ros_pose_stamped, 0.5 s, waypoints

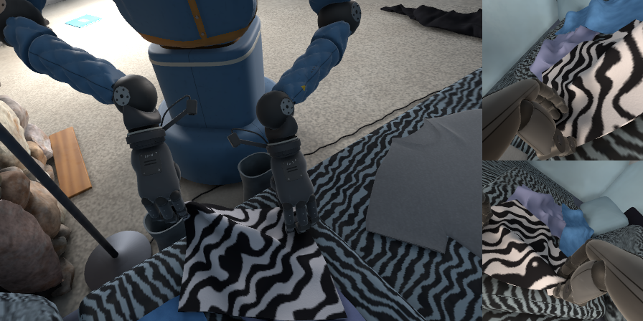R 645 135 389, 0 0 -100, 91 42 0, 1, tips 16 36 125, 24 54 125, 6 53 127, -13 48 121. L 576 334 312, 1 0 -100, -88 -47 -1, 41, tips 16 -18 123, 26 -75 125, 6 -75 124, -15 -72 121. Camera 923 374 826, -67 -24 -70, -22 97 -12
right_pose: {position: {x: 0.6450, y: 0.1354, z: 0.3885}, orientation: {x: -0.541, y: -0.841, z: -0.001, w: 0.001}}
right_gripper: {position: 0.0010}
right_thumb: {thumb_x: 0.0156, thumb_y: 0.0362, thumb_z: 0.1247}
right_index: {index_x: 0.0241, index_y: 0.0545, index_z: 0.1255}
right_middle: {middle_x: 0.0056, middle_y: 0.0528, middle_z: 0.1266}
right_ring: {ring_x: -0.0126, ring_y: 0.0476, ring_z: 0.1205}
left_pose: {position: {x: 0.5764, y: 0.3341, z: 0.3115}, orientation: {x: -0.857, y: 0.516, z: -0.002, w: 0.004}}
left_gripper: {position: 0.0407}
left_thumb: {thumb_x: 0.0164, thumb_y: -0.0178, thumb_z: 0.1233}
left_index: {index_x: 0.0261, index_y: -0.0751, index_z: 0.1246}
left_middle: {middle_x: 0.0056, middle_y: -0.0750, middle_z: 0.1245}
left_ring: {ring_x: -0.0148, ring_y: -0.0721, ring_z: 0.1209}

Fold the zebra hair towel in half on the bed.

right_pose: {position: {x: 0.6452, y: 0.1353, z: 0.3886}, orientation: {x: -0.541, y: -0.841, z: -0.001, w: 0.001}}
right_gripper: {position: 0.0000}
right_thumb: {thumb_x: 0.0216, thumb_y: 0.0751, thumb_z: 0.1060}
right_index: {index_x: 0.0221, index_y: 0.0325, index_z: 0.1148}
right_middle: {middle_x: 0.0056, middle_y: 0.0376, middle_z: 0.1185}
right_ring: {ring_x: -0.0122, ring_y: 0.0484, ring_z: 0.1205}
left_pose: {position: {x: 0.5739, y: 0.3335, z: 0.3095}, orientation: {x: -0.855, y: 0.518, z: 0.002, w: 0.000}}
left_gripper: {position: 0.0270}
left_thumb: {thumb_x: 0.0168, thumb_y: -0.0244, thumb_z: 0.1234}
left_index: {index_x: 0.0249, index_y: -0.0672, index_z: 0.1249}
left_middle: {middle_x: 0.0056, middle_y: -0.0667, middle_z: 0.1246}
left_ring: {ring_x: -0.0144, ring_y: -0.0623, ring_z: 0.1209}
